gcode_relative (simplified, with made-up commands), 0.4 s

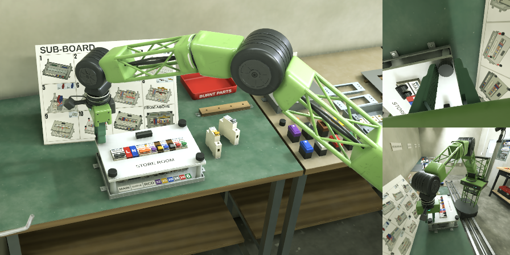R 1071 203 78, 0 0 -100, 80 -60 0, 30. Base. Camera 176 1213 1165, 40 -68 -61, -84 -54 5

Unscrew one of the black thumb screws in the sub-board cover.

G91 G1 X0.1 Y0.0 Z-0.2 A0.0 B0.0 C-35.0 S30.0
